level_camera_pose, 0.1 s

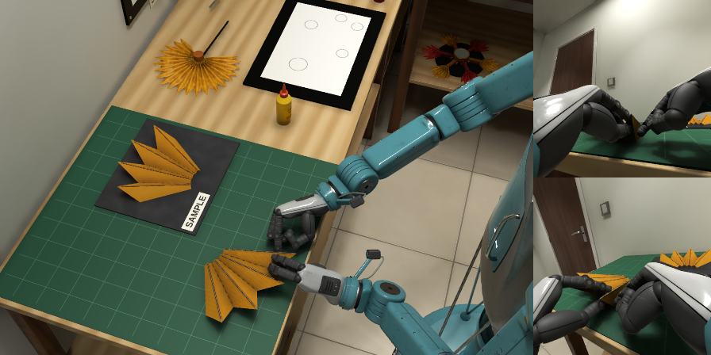R 19 1175 694, -30 57 -76, -95 -21 21, 0, tips 21 44 80, 17 50 124, 6 43 74. L 11 1163 662, -77 36 53, 58 74 34, 0, tips 15 -38 125, 25 -52 126, 6 -53 124. Base. Camera 1196, -1 80 60, 100 1 0
R505794423470557424405479521000t500500500i500500500m500500500 L503791415423536553558574534000t500500500i500500500m500500500 B500500500

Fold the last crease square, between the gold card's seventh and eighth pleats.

R505793425 L503791415423536553558574534002t500501499i500498500m500498500
